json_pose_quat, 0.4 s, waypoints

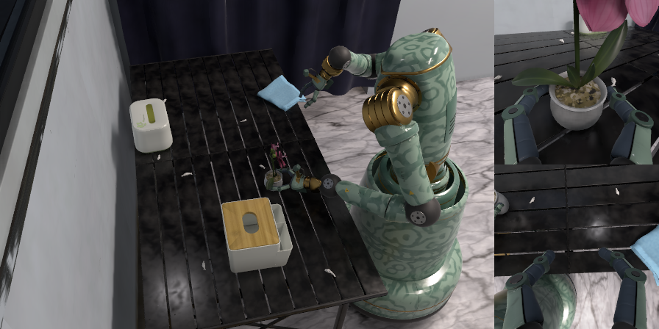R 399 5 627, 41 41 -82, 70 -71 0, 43, tips 0 -27 97, 0 27 97. L 357 259 517, 96 18 -21, 18 -98 0, 55, tips 0 33 96, 0 -33 97. Camera -88 1089 1516, 38 -59 -71, -84 -54 -1
{"right": {"position": [0.399, 0.005, 0.627], "rotation": [0.117, -0.881, -0.363, -0.280], "gripper": 0.043, "thumb": [0.000, -0.027, 0.097], "index": [0.000, 0.027, 0.097]}, "left": {"position": [0.357, 0.259, 0.517], "rotation": [0.056, -0.775, -0.071, -0.626], "gripper": 0.055, "thumb": [0.000, 0.033, 0.096], "index": [0.000, -0.033, 0.097]}}

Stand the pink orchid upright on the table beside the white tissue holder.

{"left": {"position": [0.306, 0.249, 0.535], "rotation": [0.042, -0.776, -0.053, -0.627], "gripper": 0.068, "thumb": [0.000, 0.040, 0.096], "index": [0.000, -0.039, 0.097]}}
